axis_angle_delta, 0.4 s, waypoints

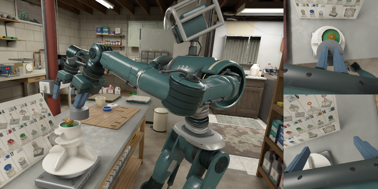R 583 -239 292, 25 -24 -94, -68 -73 0, 109. L 538 26 314, 31 -38 -87, -78 -62 0, 14. Base. Camera 591 702 507, -40 -89 -22, -92 40 5

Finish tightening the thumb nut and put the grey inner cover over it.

right position: 0.0 0.0 0.0; gripper: 11.0
left position: 2.0 -2.6 -0.2; gripper: 0.0
base: 0.0 0.0 0.0
